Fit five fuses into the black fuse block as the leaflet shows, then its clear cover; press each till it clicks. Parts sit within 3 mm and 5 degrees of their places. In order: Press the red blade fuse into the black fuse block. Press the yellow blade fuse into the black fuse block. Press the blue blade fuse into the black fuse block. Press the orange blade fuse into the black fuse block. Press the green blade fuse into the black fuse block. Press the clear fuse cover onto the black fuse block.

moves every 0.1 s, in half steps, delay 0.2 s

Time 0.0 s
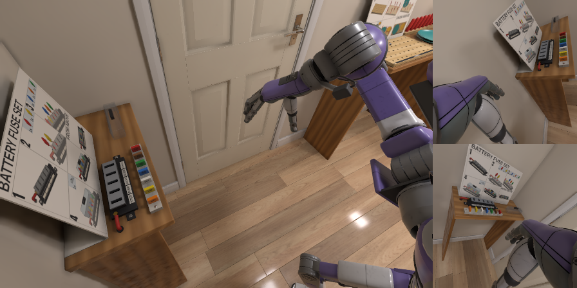C548 R535593349500600500406500533096t515488623i521606624m504606625r487607622e605577391 L472603241500600500594500467096t515512623i521394624m504394625r487393622e522595176

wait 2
Li501500500r500511501
Li502500500m501500500r500542494
Li502500500m502500500r502563467
Lr503550448
Lr502522457
Lr501502478
Lr500500492
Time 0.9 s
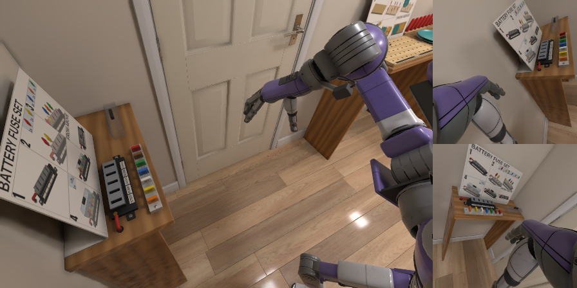C548 R535593349500600500406500533096t515488623i521606624m504606625r487607622e605577391 L472603241500600500594500467096t515512623i523394624m506394625r490460580e522595176

Lr500500496
Lr500500498 B502499499
B507495496
B514489491
B521484486
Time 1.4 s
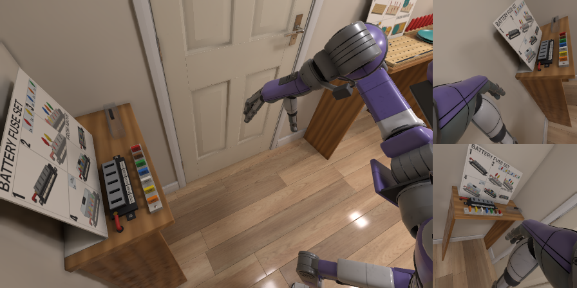C548 R535593349500600500406500533096t515488623i521606624m504606625r487607622e605577391 L472603241500600500594500467096t515512623i523394624m506394625r490460566e522595176

B528479482
B534475478
B539470475
B543467472
B546465470
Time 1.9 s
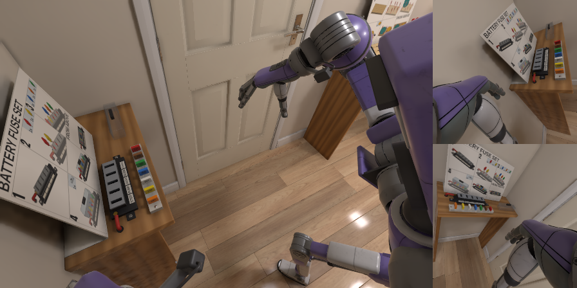C548 R531593366500600500408500538096t515488623i521606624m504606625r487607622e603577404 L463603261500600500593500462096t515512623i523394624m506394625r490460566e510595194

B549463468
B550461467
B550460467
B550460467
B549463468
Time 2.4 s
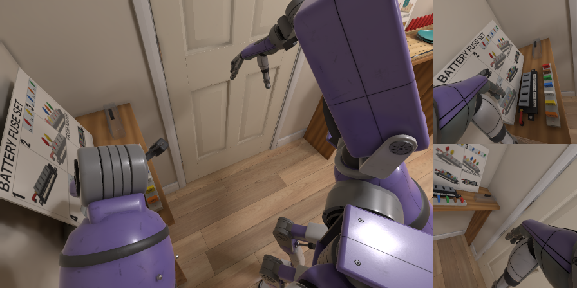C548 R527593402500600500412500548096t515488623i521606624m504606625r487607622e603577432 L447603306500600500588500452096t515512623i523394624m506394625r490460566e486595233

B546465469
B544467471
B539470474
B534474478
B528478482
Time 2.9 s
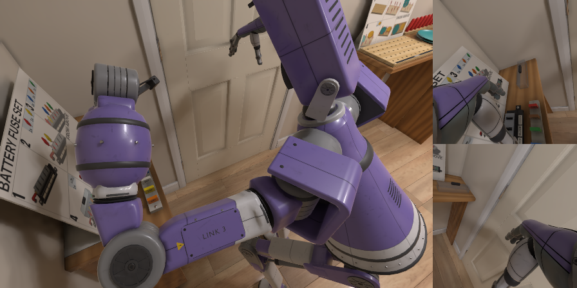C548 R527593440500600500419500558096t515488623i521606624m504606625r487607622e606577460 L436603354500600500581500442096t515512623i523394624m506394625r490460566e466595277

B523483485
B516488490
B509494494
hold
hold
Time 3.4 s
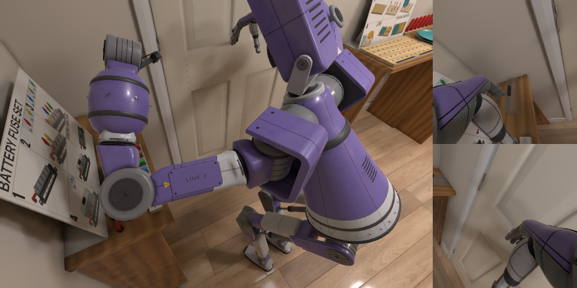C548 R529593461500600500423500563096t515488623i521606624m504606625r487607622e609577476 L433603381500600500578500437096t515512623i523394624m506394625r490460566e458595302

hold
hold
hold
L502514485502512501500t500495501i500508501m500505500
L504530470503524502500t500490501i500514501m500511500
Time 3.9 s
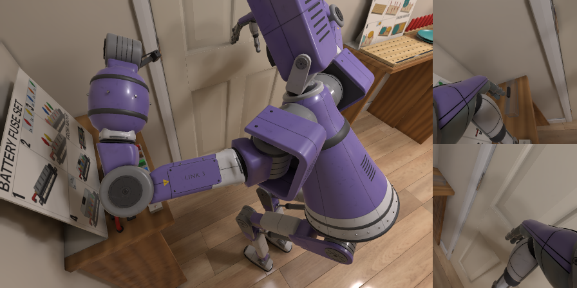C548 R529593461500600500423500564096t515488623i521606624m504606625r487607622e609577477 L433603382500600500577500437096t515512623i523394624m506394625r490460566e458595303

L504538463505530503500t500489501i501514501m500512500
L505538464505532503500t500487500i501511500m500512500
L505538464505532503500t500488500i500511500m500512500
L505538464505532503500t500488500i500511500m500512500
L503532467505526503500t500487500i500511500m500512500
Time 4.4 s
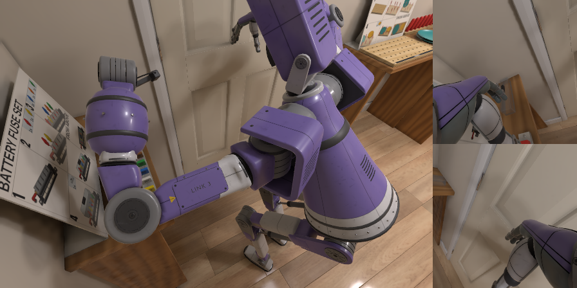C548 R529593461500600500423500564096t515488623i521606624m504606625r487607622e609577477 L433610375498600503563504422076t515499624i524411626m506407625r490460566e463598290

L503524476503520502500t500489500i500512500m500512500
L501514487502512501500t500490500i500513500m500512500
Lt500491500i500513500m500512500
Lt500491500i500506500m500512500
Lt500490500i500505500m500505500
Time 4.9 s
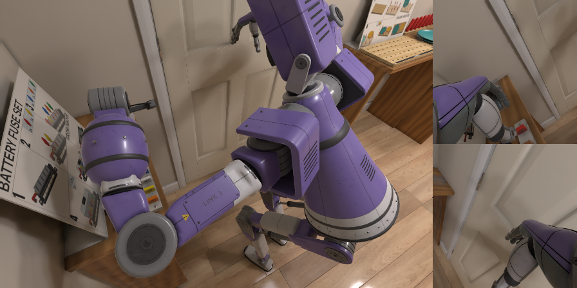C548 R529593461500600500423500564096t515488623i521606624m504606625r487607622e609577477 L434617368496600507545508411038t515481624i524430626m506427625r490460566e472597278

Lt500497500m500502500
Lt501491497i499508498m500506498r500500499
Lt500499500i500501500m500503500r500500501
Lt500495499i500502499m500502499r500500499
Lt501485495i499506497m500506497r500500498
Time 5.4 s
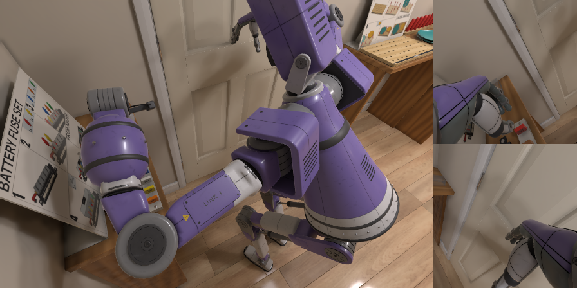C548 R529593461500600500423500564096t515488623i521606624m504606625r487607622e609577477 L434617368497600507545508411016t515470624i524440625m506438625r490460566e472597278

Lt499500500i500498500m500499500r500499500
Lt500497500i500501500m500502500r500500499
Lt499508503i501494502m500496502r500500501
Li500497501
hold
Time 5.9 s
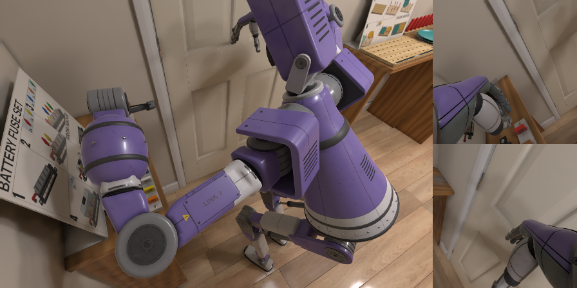C548 R529593461500600500423500564096t515488623i521606624m504606625r487607622e609577477 L434617368497600507545508411006t515463623i523442624m506441624r490459565e472597278

Lr500500501
hold
L500502500
L495518501
L489538503
L484558504
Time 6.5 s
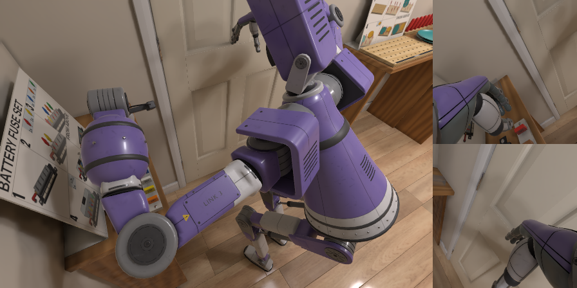C548 R529593461500600500423500564096t515488623i521606624m504606625r487607622e609577477 L434619368497600507545508411013t515467624i523439625m506439625r490460566e472597278

L484568504
L491562504
L497552501
L500542500
L500532500
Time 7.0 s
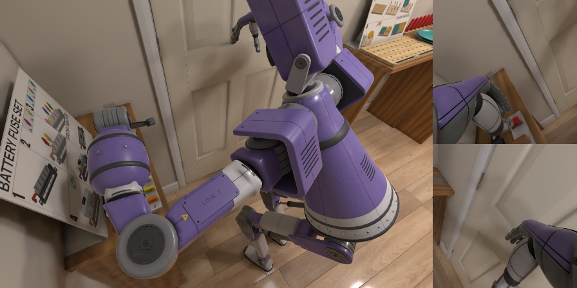C548 R529593461500600500423500564096t515488623i521606624m504606625r487607622e609577477 L431633369497600507545508411013t515467624i523439625m506439625r490460566e472599277

L500518500
hold
L500500500
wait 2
L501500498
L502500497
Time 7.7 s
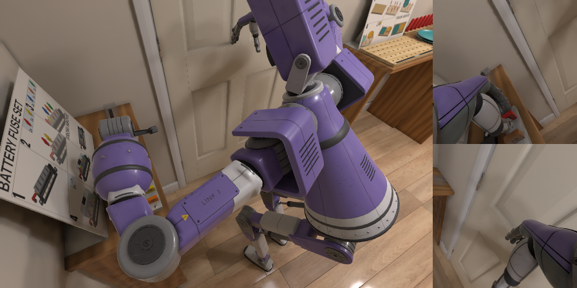C548 R529593461500600500423500564096t515488623i521606624m504606625r487607622e609577477 L431639369497600507545508411013t515467624i523439625m506439625r490460566e473599276

hold
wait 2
Lt500496500i500505500m500504500
hold
Lt500496500i500505500m500504500
Lt500501500i500504500m500505500
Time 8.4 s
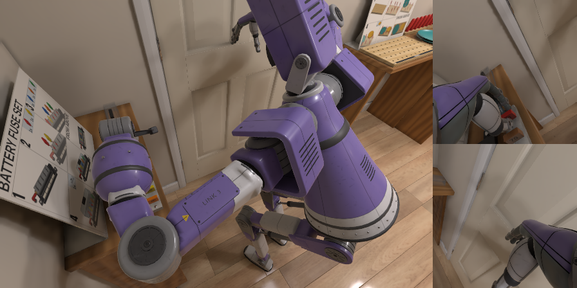C548 R529593461500600500423500564096t515488623i521606624m504606625r487607622e609577477 L431639369497600507545508411012t515466624i523440626m506440625r490460566e474599276

Lt500497499i500502499m500501499
Lt501491497i499504498m500502498r500500498
Lt502484495i499505497m500503497r500500497
Li499506498m500505498r500500497
L500488500t501487496m500506498r500500497
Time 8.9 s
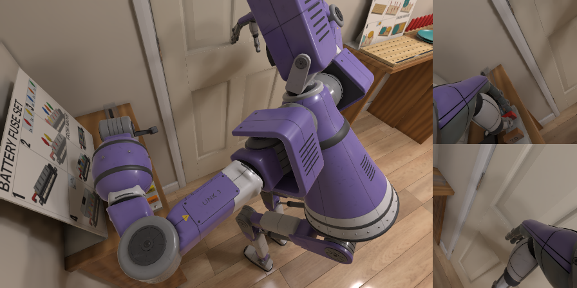C548 R529593461500600500423500564096t515488623i521606624m504606625r487607622e609577477 L431639369497600507545508411006t515465624i524444625m506443625r490460566e473599276

L500468500t501488496r500500497
L500450493i498507497r500500497
L501440479m499506497r500500497
L499448451
L498474417498500499500r500499497
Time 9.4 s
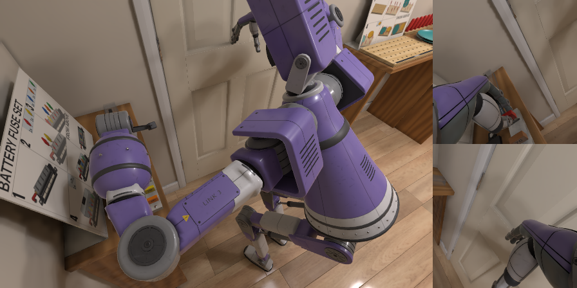C548 R529593461500600500423500564096t515488623i521606624m504606625r487607622e609577477 L431633368497600507545508411005t515463624i524444625m507443625r490460561e473598276

L499494397e570456441
L498500390498500499500e574460446
L497500391r500499499
L498502394498500499500
L499504392497500498500
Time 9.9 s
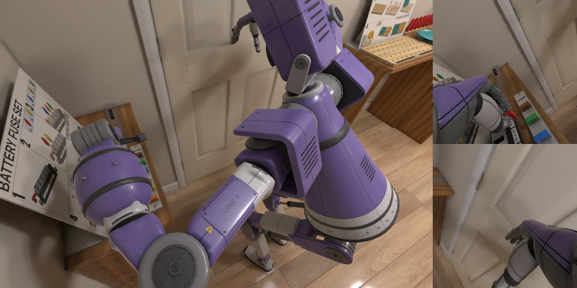C548 R529593461500600500423500564096t515488623i521606624m504606625r487607622e609577477 L431626347497600506545507411004t515463624i523444625m506443625r490459557e487589264

L498504401
L498512425
L498526460
L499526486
L499514497498500499500
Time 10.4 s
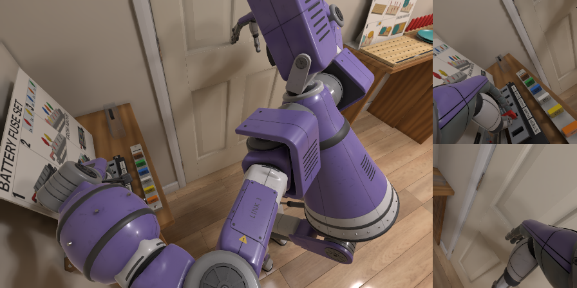C548 R529593461500600500423500564096t515488623i521606624m504606625r487607622e609577477 L430627321497600505545506411004t515463624i523444625m506443625r490458556e502584257

hold
L500500500
hold
hold
L500506500498500499500
L500510500497498498500
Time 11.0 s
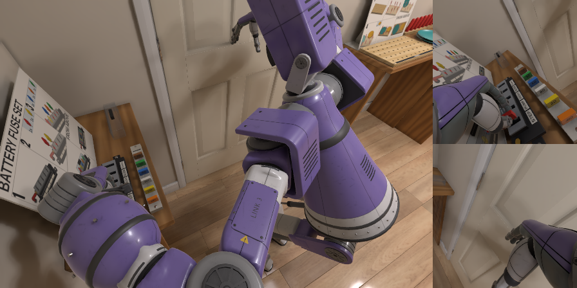C548 R529593461500600500423500564096t515488623i521606624m504606625r487607622e609577477 L430631319498600504545505411004t515463624i523444625m506443625r490458556e502584257

L499512502
L500512504
L501512503
L500508500
hold
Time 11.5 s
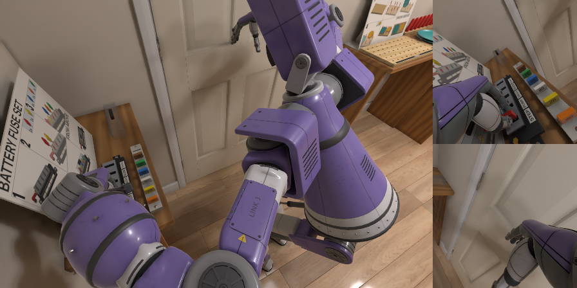C548 R529593461500600500423500564096t515488623i521606624m504606625r487607622e609577477 L430634319499600503546503411004t515463624i523444625m506443625r490458556e502584257

hold
L500508500t502485494i499508497m500507496r500499500
L500512500t503477490i498512495m499511494
L501516498i498513495
L501520498t503477490i497513495m499511495
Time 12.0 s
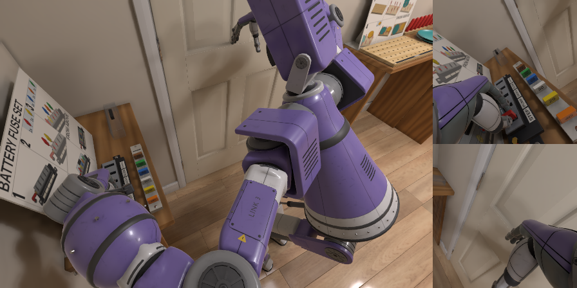C548 R529593461500600500423500564096t515488623i521606624m504606625r487607622e609577477 L430634319498600503546503411004t515462624i524444625m506443624r490457556e502584257

L501522498
L501524498
L499524497
hold
L501516498
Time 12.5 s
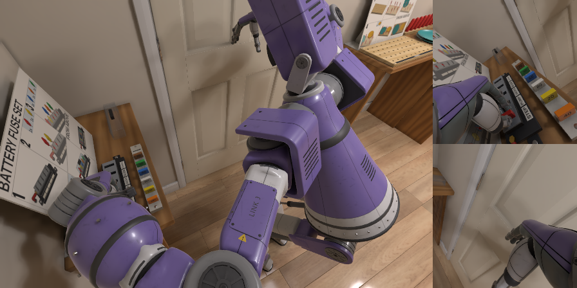C548 R529593461500600500423500564096t515488623i521606624m504606625r487607622e609577477 L430637319498600503546504411003t515462623i523444625m505444624r490457556e502584257

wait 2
L501510498t501488496i499507498m500506498
L501504498t500499500i500501500m500501500
L501502498t500501500i500499500m500499500
L501500498t500501500i500499500m500498500
L500482500t500501499i500498499
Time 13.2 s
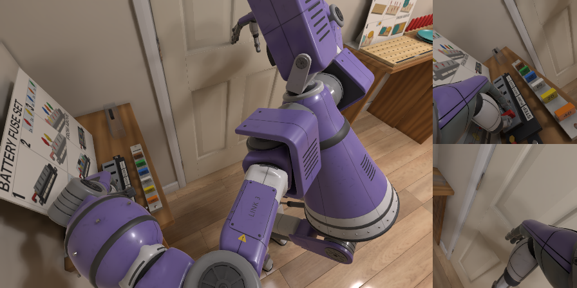C548 R529593461500600500423500564096t515488623i521606624m504606625r487607622e609577477 L430636319498600503546504411006t515463624i524443626m505443625r490457556e502584257

L503462502
L531460514502500501500t500501500e520496493
L561474527503502502500t500502501i500498501r500501503e540494487
L582488537505502503500m500499500r500502506
L586502539506500501500i500499500m501498500r500503507
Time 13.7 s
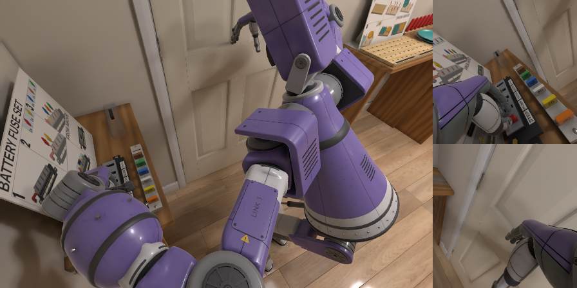C548 R529593461500600500423500564096t515488623i521606624m504606625r487607622e609577477 L432631320498600503546504411009t515464623i524441625m505441625r490457556e504583256

L568524531504500500500t501501501r500501505
L542542520r500501504
L518544508503500499500t500501500
L505536503
L500520500
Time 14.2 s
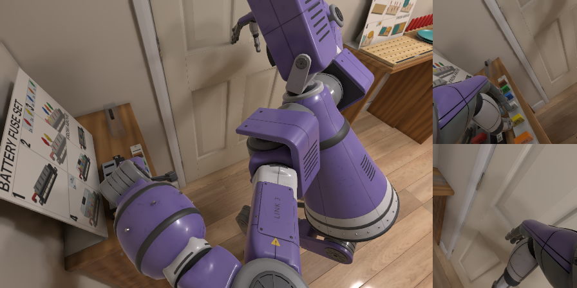C548 R529593461500600500423500564096t515488623i521606624m504606625r487607622e609577477 L450634328496600506545507411013t515467625i524439625m506439625r490460564e515580253

hold
hold
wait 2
Lt500495500i500504500m500504500
hold
Lt500495500i500504500m500504500
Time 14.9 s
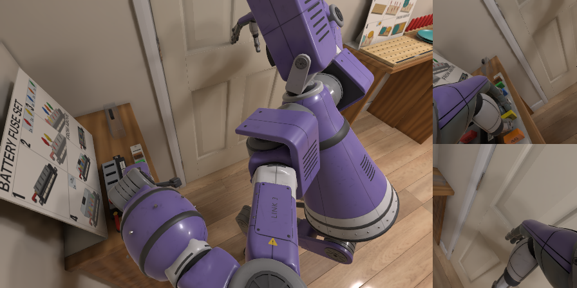C548 R529593461500600500423500564096t515488623i521606624m504606625r487607622e609577477 L451639329497600507545508411013t515467624i524439625m506439625r490460566e515580253

Lt500501500i500505500m500504500
Lt501495498i499502499m500501499
Lt501489496i499503498m500503498r500499498
Lt502483495i499504498m499504498r500500497
Lt501486495r500500497
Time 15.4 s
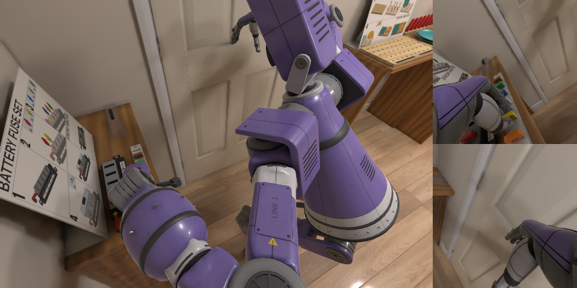C548 R529593461500600500423500564096t515488623i521606624m504606625r487607622e609577477 L451639329497600507545508411006t515465624i524444625m507443625r490460566e515580253

L500490500i499506498m499506497r500500497
L500472500t501489496i498507497r500500497
L500452500m500507497r500500497
L500436500
L478442498t501488496r500499497
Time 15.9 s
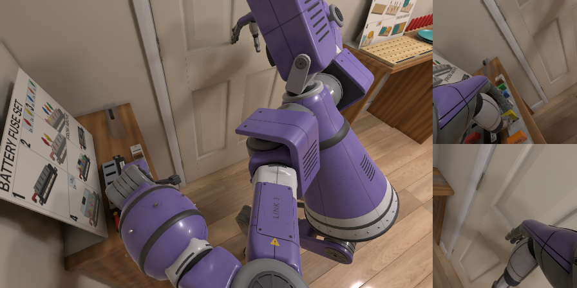C548 R529593461500600500423500564096t515488623i521606624m504606625r487607622e609577477 L451635329497600507545508411005t515462624i523443625m506443625r490460561e515580253

L442460496498500499500
L413484495497500498500
L402496493495500497500i499506498m500506497r500499498
L415506494
L438520495497500501500
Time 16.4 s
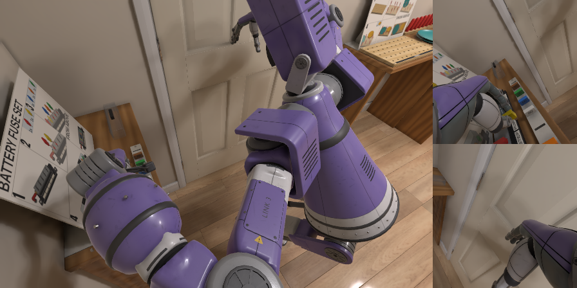C548 R529593461500600500423500564096t515488623i521606624m504606625r487607622e609577477 L438624328498600506545506411005t515462624i523443625m506443625r490459557e507581256

L463528496497500501500
L483532497
L496524500
hold
hold
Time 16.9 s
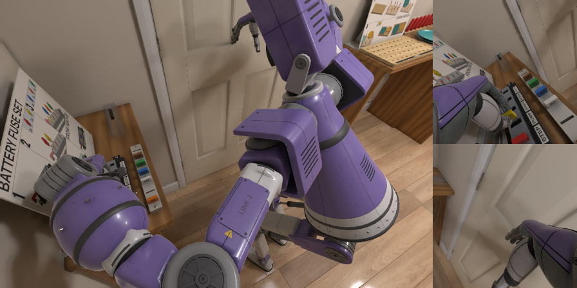C548 R529593461500600500423500564096t515488623i521606624m504606625r487607622e609577477 L426630327499600504545504411005t515462624i523443625m507443625r490458556e495585260

hold
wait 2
L501506498502502501500
L500512496502504501500
L499514497502504501500
L499512502
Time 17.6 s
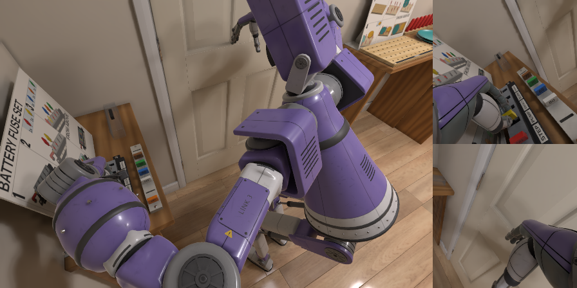C548 R529593461500600500423500564096t515488623i521606624m504606625r487607622e609577477 L426631327498600504544505410005t515462624i523443625m507443625r490458556e495585260

L499510502
L500508500
L500506500
hold
hold
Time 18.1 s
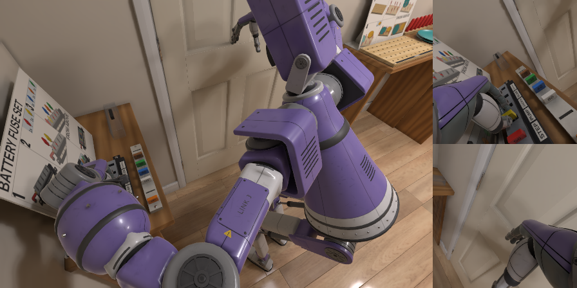C548 R529593461500600500423500564096t515488623i521606624m504606625r487607622e609577477 L426634327498600505543506410004t515462624i523443625m507443624r490458556e495585260

L501508498t502481493i499509497m499509496r500499500
L501512498t502476490i498512496m499511495
L501516498m499512494
L501520498i498512495
L501524498
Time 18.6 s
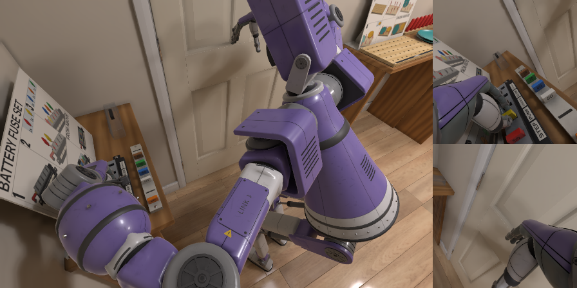C548 R529593461500600500423500564096t515488623i521606624m504606625r487607622e609577477 L426635327498600505543506410004t515462624i523443625m507443624r490457556e496585260

L501526498
L501526498
L501518498
hold
hold
L501510498t501488496i499506498m499506498
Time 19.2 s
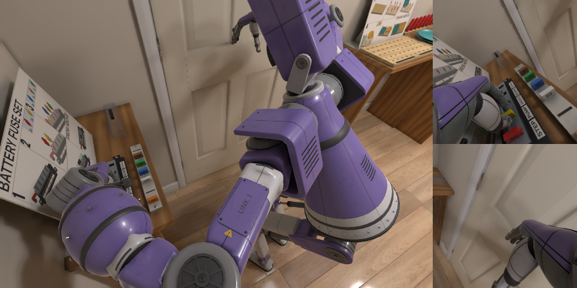C548 R530593461500600500423500564096t515488623i521606624m504606625r487607622e609577477 L426636327497600506543506410003t515462624i524444625m507444624r490457556e496585260

L501504498t499500500i500501500m500501500
L501502498t500501500i500499500m500499500
L501498498t500501500i500499500m500499500
L501480498t500502500i500498500m500498500
L504462505
L525462529m500499499e508500495
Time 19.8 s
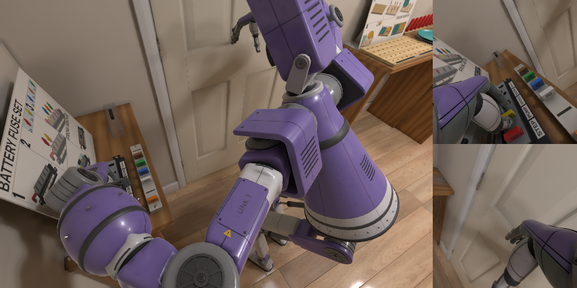C548 R529593461500600500423500564096t515488623i521606624m504606625r487607622e609577477 L426636326498600505543505410008t515464624i524441625m507441625r490457556e496585260

L549476555502498501500t500501500m500499500r500501504
L565490571503498502500t500502500m499499500r500501505
L568504573503498502500i500499500m499499501r500501505
L553524559r500501505
L532540536503498499500r500501505
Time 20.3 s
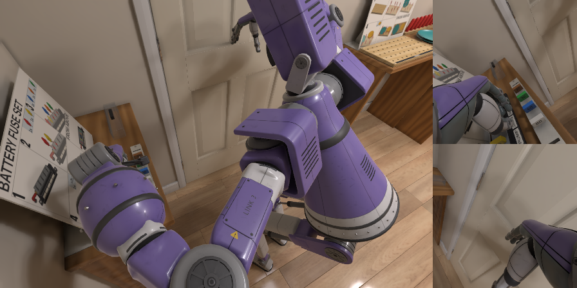C548 R529593461500600500423500564096t515488623i521606624m504606625r487607622e609577477 L437629338497600506544507410012t515466624i524440625m507440624r490458560e498584259

L514542515r500501504
L504536505
L500522500
L500508500
hold
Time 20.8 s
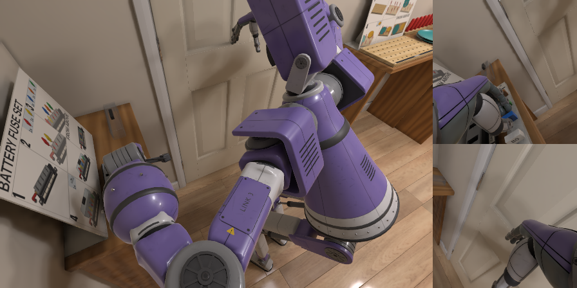C548 R529593461500600500423500564096t515488623i521606624m504606625r487607622e609577477 L443638345497600507545508411013t515467624i524439625m506439625r490460566e497582259

hold
hold
hold
Lt500496500i499504500m500505500
hold
Lt500496500i500505500m500505500
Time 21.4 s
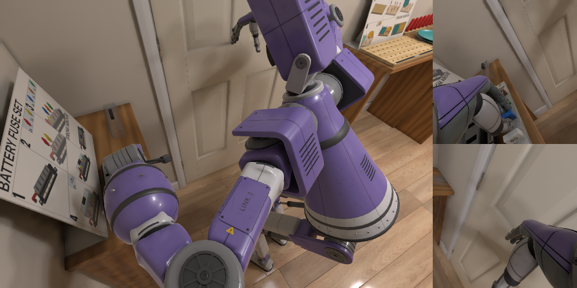C548 R529593461500600500423500564096t515488623i521606624m504606625r487607622e609577477 L443639345497600507545508411013t515467624i524439625m506439625r490460566e497582260

Lt500501500i500505500m500501500
Lt501497499i500501499m500502499
Lt501490497i499502498m499504498r500500498
Lt502484495i499504498m499506497r500500497
Li499506498
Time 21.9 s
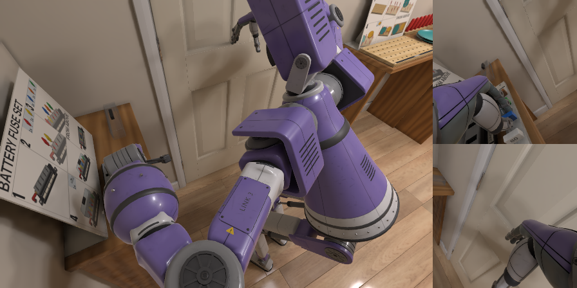C548 R529593461500600500423500564096t515488623i521606624m504606625r487607622e609577477 L443639345497600507545508411007t515466624i524444626m507444625r490460566e497582260

L500488500m500507497r500500497
L500470500r500500497
L500452500i498507498
L498438499r500500497
L480444490498500499500
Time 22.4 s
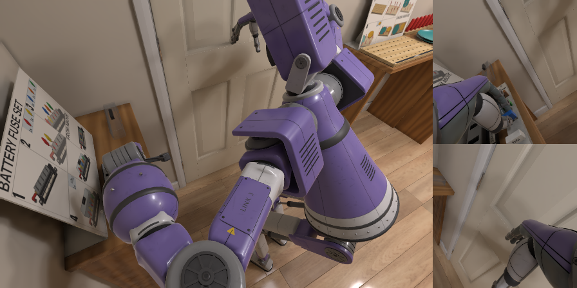C548 R529593461500600500423500564096t515488623i521606624m504606625r487607622e609577477 L443636345497600507545508411005t515463624i524443625m506444625r490459561e497582259

L450462475e479518508
L426482463497500498500r500499498
L418494458
L428508464496500500500
L450522475t501487495r500499499
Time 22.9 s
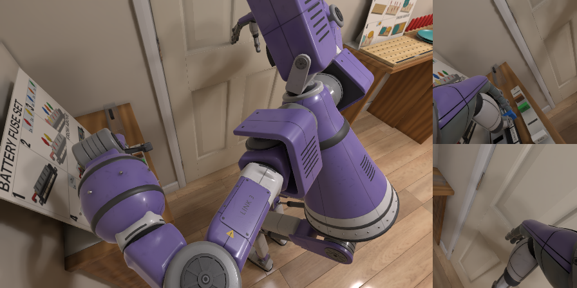C548 R529593461500600500423500564096t515488623i521606624m504606625r487607622e609577477 L434624340497600506545507411004t515463624i523444625m507444625r490459558e494585261

L471530485497500501500
L488532493
L498522499
L502510501
hold
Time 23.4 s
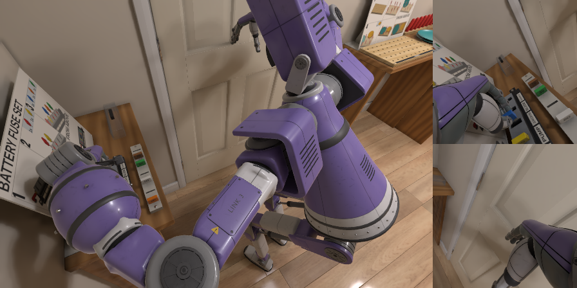C548 R529593461500600500423500564096t515488623i521606624m504606625r487607622e609577477 L422630334498600504545505411004t515463624i523444625m507444625r490458556e489588263

L500500500
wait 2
L500500500
L501504498503504499500
L499510497505506499500
L497512501
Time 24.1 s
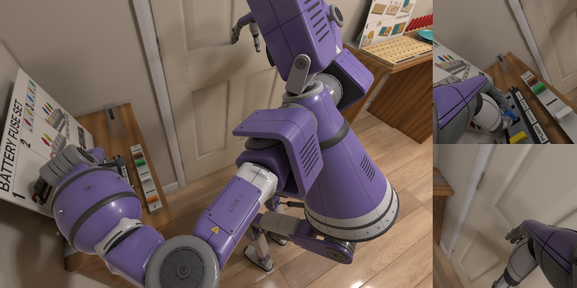C548 R529593461500600500423500564096t515488623i521606624m504606625r487607622e609577477 L422631334498600504545505411004t515463624i523444625m507444625r490458556e489587263

L498512503
L499510502
L500508500
hold
hold
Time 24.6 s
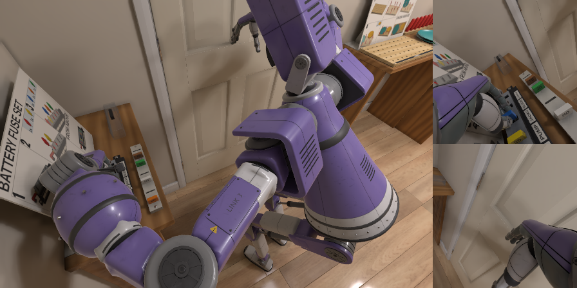C548 R529593461500600500423500564096t515488623i521606624m504606625r487607622e609577477 L422633335498600506543506410004t515463624i523444625m507444625r490458556e489588263

hold
L501508498t501481493i498510496m499510495r500499500
L501512498t502476490i498512495m499512494
L501516498t502475490
L501520498i498512495
